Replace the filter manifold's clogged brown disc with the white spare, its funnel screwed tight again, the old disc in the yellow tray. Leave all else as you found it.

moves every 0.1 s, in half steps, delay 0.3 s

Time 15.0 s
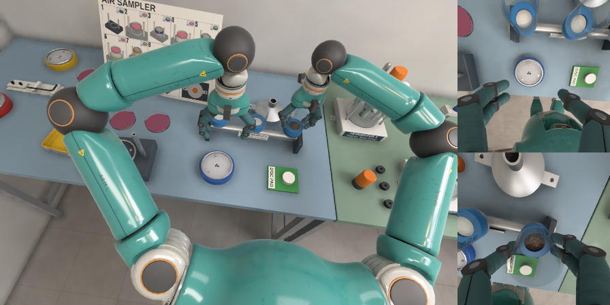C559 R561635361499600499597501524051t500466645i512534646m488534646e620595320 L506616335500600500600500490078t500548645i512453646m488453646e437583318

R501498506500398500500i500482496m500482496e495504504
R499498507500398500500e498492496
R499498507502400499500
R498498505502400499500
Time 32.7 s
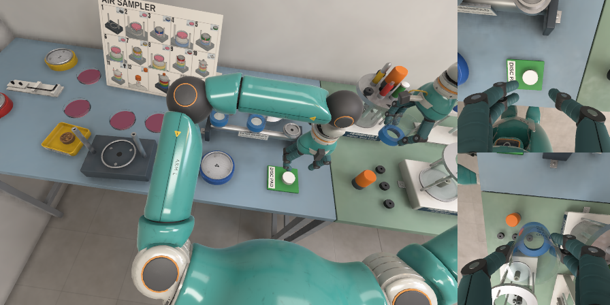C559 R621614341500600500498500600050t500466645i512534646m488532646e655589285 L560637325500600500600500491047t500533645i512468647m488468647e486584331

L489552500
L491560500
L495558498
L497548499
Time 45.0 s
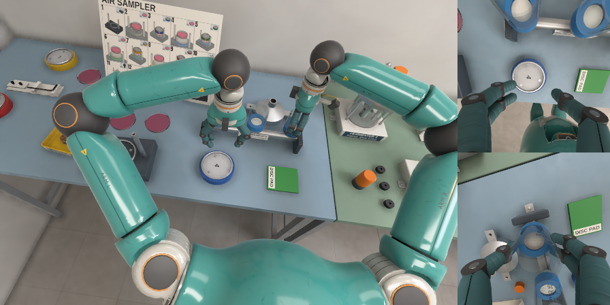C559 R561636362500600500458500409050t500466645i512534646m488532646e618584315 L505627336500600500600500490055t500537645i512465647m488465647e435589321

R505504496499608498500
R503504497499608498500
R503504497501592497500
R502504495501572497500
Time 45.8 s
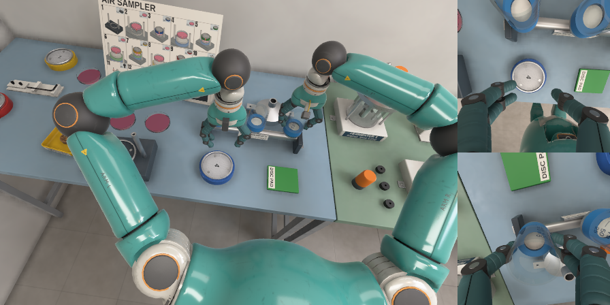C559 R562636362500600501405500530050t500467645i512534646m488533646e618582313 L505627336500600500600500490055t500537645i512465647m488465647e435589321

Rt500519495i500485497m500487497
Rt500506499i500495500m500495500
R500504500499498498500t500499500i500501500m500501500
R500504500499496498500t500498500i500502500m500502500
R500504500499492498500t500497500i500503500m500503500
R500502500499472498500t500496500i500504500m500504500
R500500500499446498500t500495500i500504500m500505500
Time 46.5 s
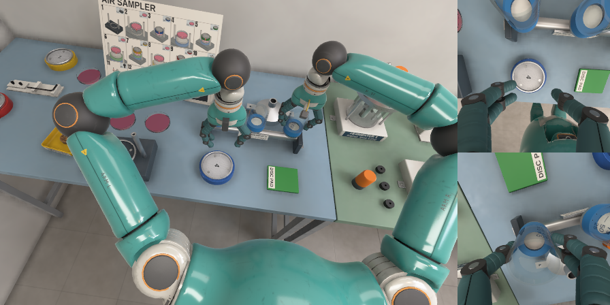C559 R562636362500600501406499533052t500466645i512535646m488533646e618581313 L505627336500600500600500490055t500537645i512465647m488465647e435589321

R498500501498420501500t500497500i500502500e502508505
R498500501498404501500m500502500
R498498501500396500500
R500500500499396498500
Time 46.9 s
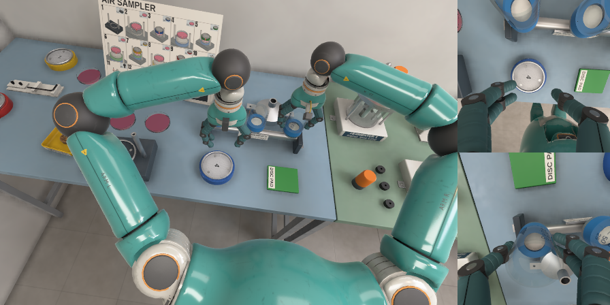C559 R562636362501600500401501511061t500461645i512539646m488538647e618583314 L505627336500600500600500490055t500537645i512465647m488465647e435589321

R499500498499396498500
R497502499498394501500
R498500501498394501500e502512505
R500500500500396500500
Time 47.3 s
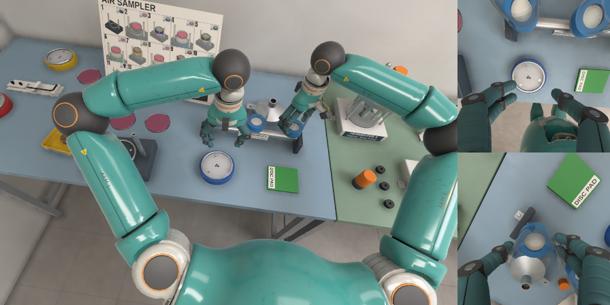C559 R562636362501600500421501439063t500460645i512540646m488539646e619586316 L505627336500600500600500490055t500537645i512465647m488465647e435589321

R499500498499396498500
R499500498499396498500
R499500498498394501500
R499500498498394501500
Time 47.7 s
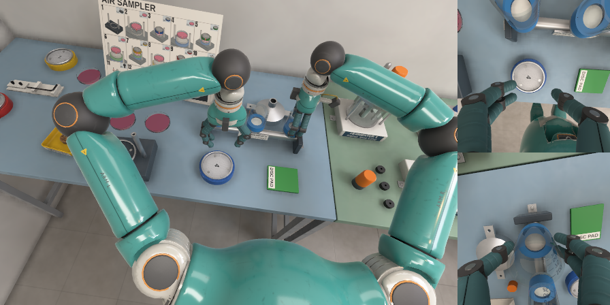C559 R561636362500600500479500402063t500460645i512540646m488539646e620589318 L505627336500600500600500490055t500537645i512465647m488465647e435589321

R500500500500396500500e500508504
R500500500499396498500
R502500499499394498500
R502502499500396500500
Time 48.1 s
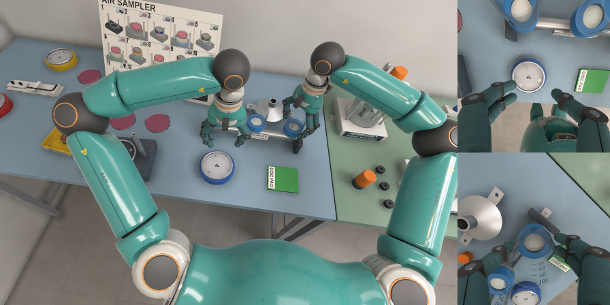C559 R561636361500600500564500423063t500460645i512540646m488539646e620594320 L505627336500600500600500490055t500537645i512465647m488465647e435589321

R502500499500396500500
R502500499497394499500
R500500500497394499500e499496498
R500500500500396500500
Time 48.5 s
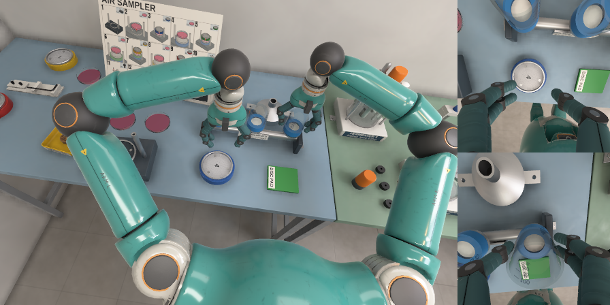C559 R561636361500600500600500492063t500460645i512540646m488539646e621596321 L505627336500600500600500490055t500537645i512465647m488465647e435589321

R502498499500396500500e502500499
R503500501497398499500
R501500502497410499500e502492495
R500502500500428500500
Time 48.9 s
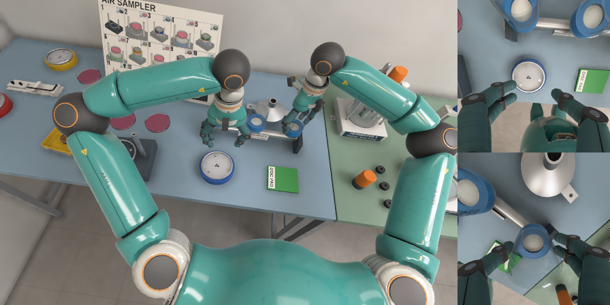C559 R562636361501600500581499559063t500460645i512540646m488539646e621597321 L505627336500600500600500490055t500537645i512465647m488465647e435589321

R502500499500460500500
R500500500500486500500
hold
hold
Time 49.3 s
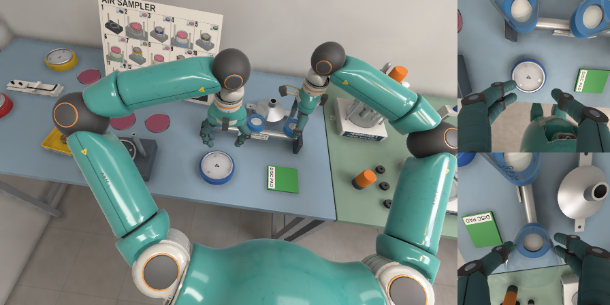C559 R562636361501600500517500599063t500460645i512540646m488539646e621597321 L505627336500600500600500490055t500537645i512465647m488465647e435589321

R500500500
hold
Rt500505500i500495500m500495500
hold
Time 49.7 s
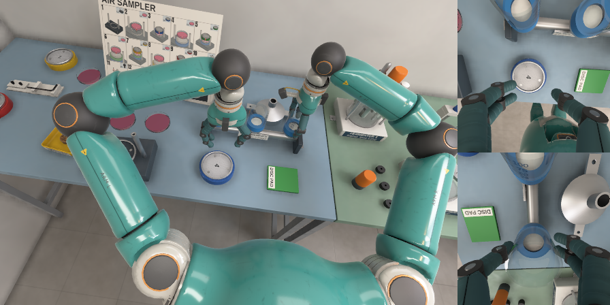C559 R562636361501600500511500599063t500460645i512540646m488539646e621597321 L505627336500600500600500490055t500537645i512465647m488465647e435589321

Rt500505500m500495500
Rt500499500i500495500m500495500
Rt500499500m500495500
Ri500496500m500499500
Rt500506499i500498500m500497499
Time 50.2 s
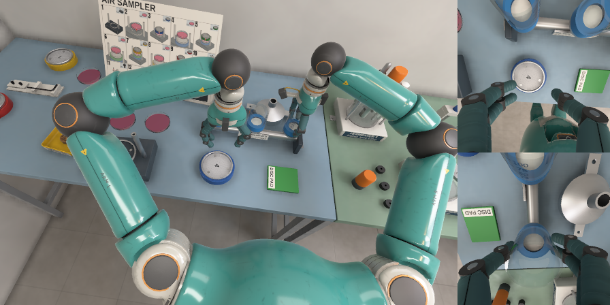C559 R562636361501600500511500599055t500463645i512536646m488535647e621597321 L505627336500600500600500490055t500537645i512465647m488465647e435589321

Rt500516497i500492499m500491498
Rt500525494i500485497m500483496
Rt500525493i500482496m500482496
R501500502500516500500t500525493i500481495m500480495
R501500502500542500500
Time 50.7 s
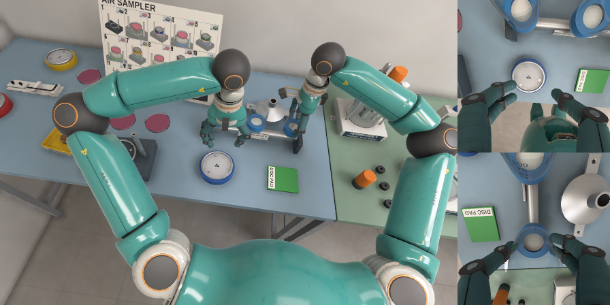C559 R562636361501600500511500599053t500464645i512534646m488533646e621597321 L505627336500600500600500490055t500537645i512465647m488465647e435589321

R500500500500568500500i500481496e499486494
R500500500501588502500m500481496
R500500500503598501500
R498500501502602499500
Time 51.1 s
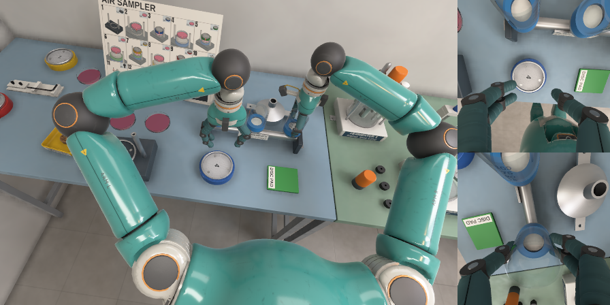C559 R562636361501600500532500595050t500465645i512533646m488532646e621597321 L505627336500600500600500490055t500537645i512465647m488465647e435589321

R498500501500602500500e497482493
R498500501501602502500
R498500501503602501500
R499500503502602499500
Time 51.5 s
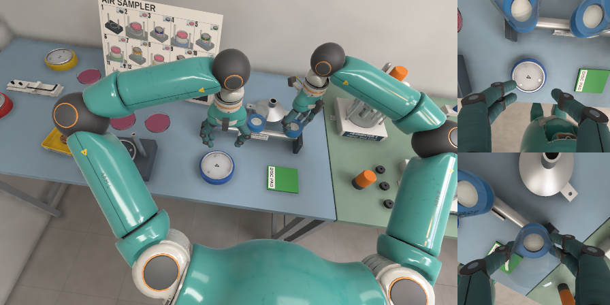C559 R562636361501600500588499548050t500465645i512533646m488532646e621594320 L505627336500600500600500490055t500537645i512465647m488465647e435589321

R499500503500602500500e492480492
R499500503501600502500
R499500503503602501500
R499500503502602499500
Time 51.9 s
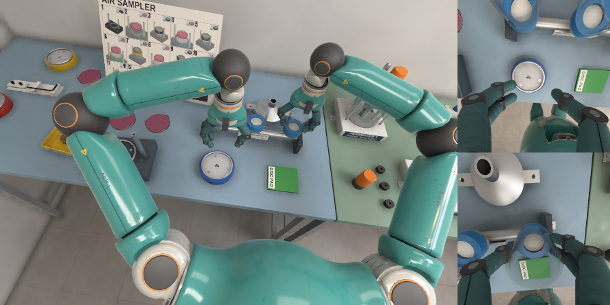C559 R561636361501600500596499473050t500465645i512533646m488532646e620591318 L505627336500600500600500490055t500537645i512465647m488465647e435589321

R500500504502602499500
R502500504503602501500e495478489
R502500504503602501500e499486492
R502502504503602501500
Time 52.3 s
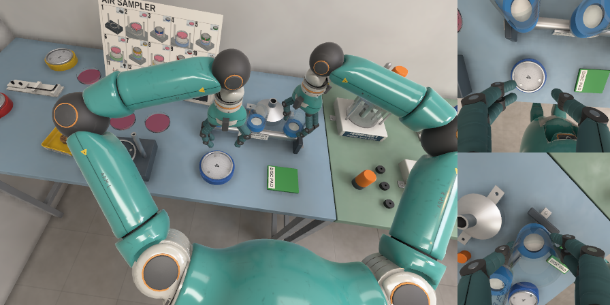C559 R561636361501600500558499419050t500465645i512533646m488532646e619587316 L505627336500600500600500490055t500537645i512465647m488465647e435589321

R502502504503602501500e502500499
R502500504503602501500e504510505
R502500504502602499500
R503502503502602499500
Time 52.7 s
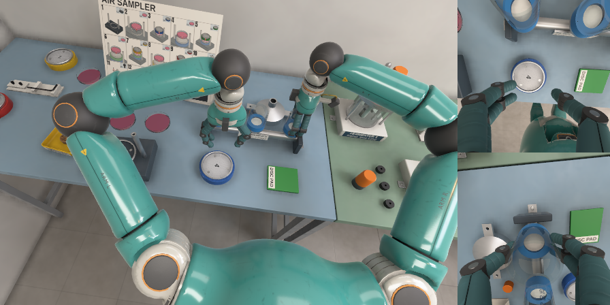C559 R561637362500600500485500401050t500466645i512533646m488532646e618584315 L505627336500600500600500490055t500537645i512465647m488465647e435589321

R503502501502602499500e502500499
R503500501504602498500
R503500501502592499500
R503502501502580499500
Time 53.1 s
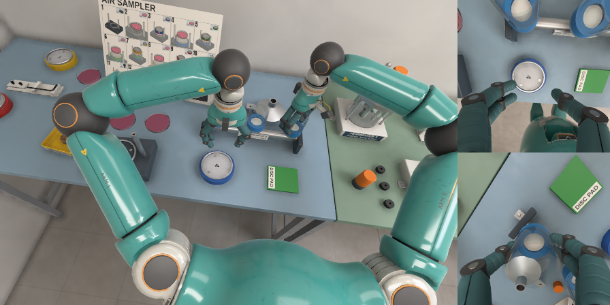C559 R562637362500600499414500448050t500466645i512533646m488532646e619584315 L505627336500600500600500490055t500537645i512465647m488465647e435589321

R503502501501556497500
R502500504501528497500
hold
R502502505
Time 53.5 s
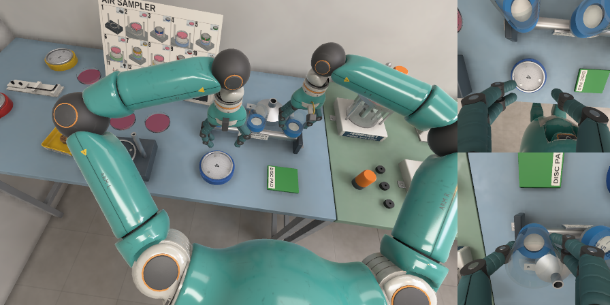C559 R562637361500600500400500509050t500466645i512533646m488533647e619583314 L505627336500600500600500490055t500537645i512465647m488465647e435589321

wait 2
R502500505t500512498i500490498m500489498
Rt500501500i500499500m500499500
Rt500499500i500501500m500501500
R502498504t500498500i500502500m500503500
R503492501t500497500i500502500m500504500
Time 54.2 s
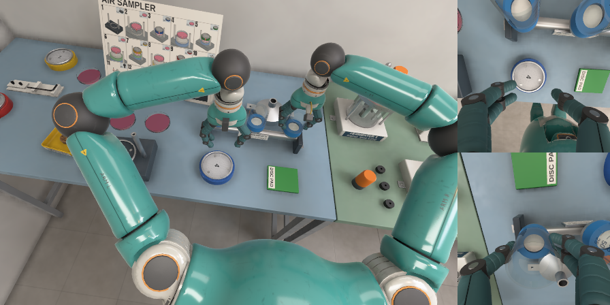C559 R562637361500600500401500513051t500465645i512533646m488533647e618583314 L505627336500600500600500490055t500537645i512465647m488465647e435589321

R502486499t500492500i500507500m500509500
R499474498500496500500t500484500i500517500m500516500
R499460498500492500500t500480500i500523499m500520500
R499438498500486500500i500516500
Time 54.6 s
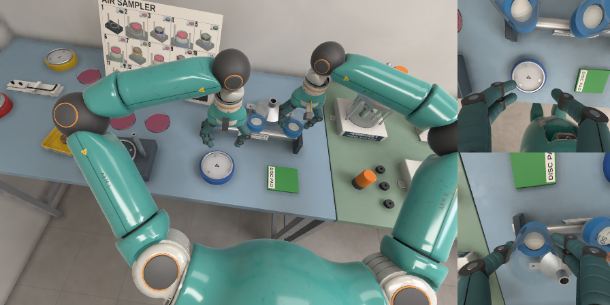C559 R562636362501600500401500516057t500463645i512537647m488536647e618582314 L505627336500600500600500490055t500537645i512465647m488465647e435589321

R499420494500482500500
R506418473500480500500i500501500
R510422449500478500500
R518444427499478498500
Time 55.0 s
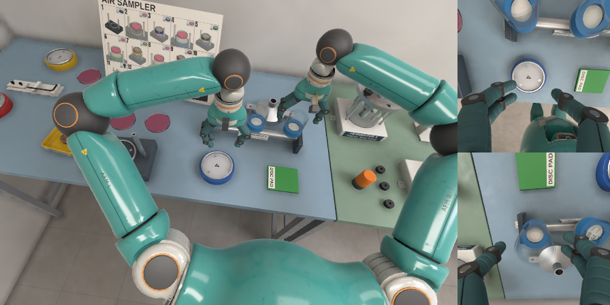C559 R562627362500600500401500510095t500444646i512557647m488555647e617580313 L505627336500600500600500490055t500537645i512465647m488465647e435589321

R518466413499478498500e547492468
R518480422500482500500e544500476
R515488441498486501500
R509494461497490499500
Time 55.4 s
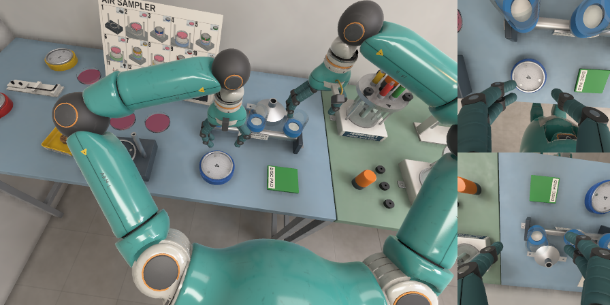C559 R564611351500600501400500494100t500441645i512558647m488558647e619574307 L505627336500600500600500490055t500537645i512465647m488465647e435589321

R504496479
R500498491498498501500
R501500497
hold
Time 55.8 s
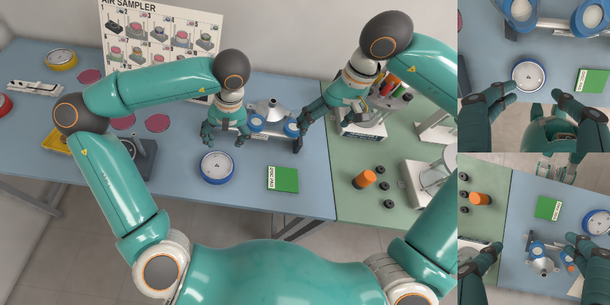C559 R567607338501600501402501482100t500441645i512558647m488558647e627574302 L506627336500600500600500490055t500537645i512465647m488465647e435589321

hold
hold
hold
hold
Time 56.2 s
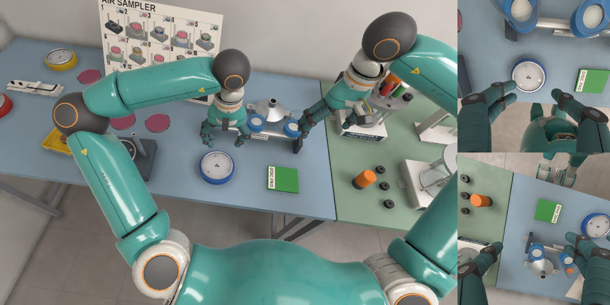C559 R567607336500600500402500481100t500441645i512558647m488558647e628574302 L505627336500600500600500490055t500537645i512465647m488465647e435589321

hold
hold
hold
hold
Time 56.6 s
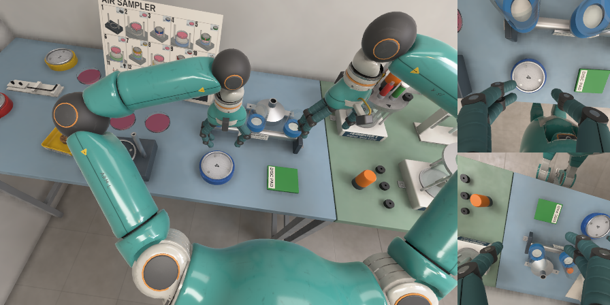C559 R567607336500600500402500481100t500441645i512558647m488558647e628574302 L505627336500600500600500490055t500537645i512465647m488465647e435589321

hold
hold
hold
hold
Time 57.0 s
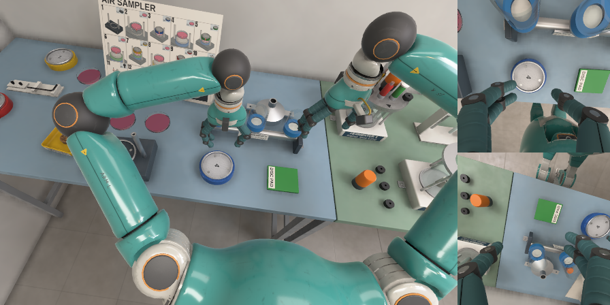C559 R567607336500600500402500481100t500441645i512558647m488558647e628574302 L505627336500600500600500490055t500537645i512465647m488465647e435589321

done
